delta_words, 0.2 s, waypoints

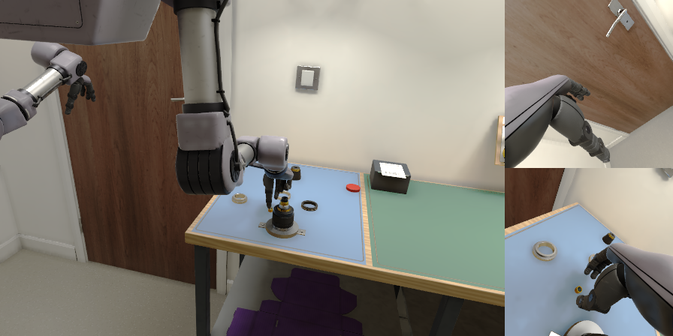R 81 502 920, 0 100 0, 25 0 97, 42, tips 15 18 125, 23 75 125, 5 75 125, -11 40 66, -27 38 59. L -558 292 1137, -25 94 24, -23 18 -96, 96, tips 15 12 123, 26 -105 124, 5 -106 125, -16 -106 122, -40 -102 103. Base. Camera 544, 2 40 92, 100 -5 0

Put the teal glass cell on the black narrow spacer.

R left 1 down 8 away 1 close 9t500506500i500495500m500495500r500500500l500500499
